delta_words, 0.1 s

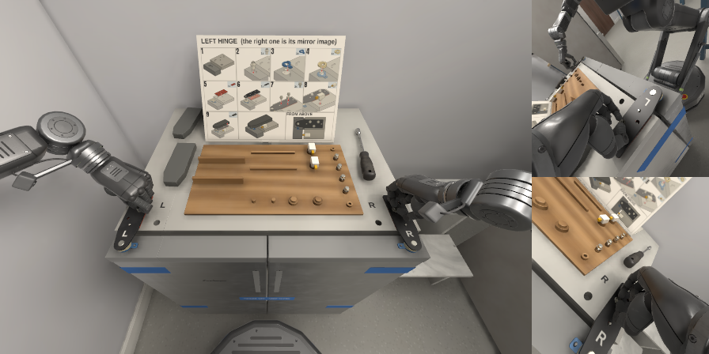R 321 457 286, 0 100 3, -24 -3 97, 0, tips 16 35 106, 19 55 108, 7 45 63, -10 42 56, -22 42 51. L -308 457 286, 4 100 -2, -93 5 37, 0, tips 18 -36 106, 19 -56 108, 7 -45 63, -10 -43 56, -22 -42 51. Base. Head 0 43. Camera 464, 0 76 65, 100 0 0

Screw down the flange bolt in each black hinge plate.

R down 2 near 3 cw 22 open 1t502508497i502490494m500500500r500500500l500500500 L down 2 near 3 cw 21t501492496i502510494m500501501r500500500l501501500 B500500500
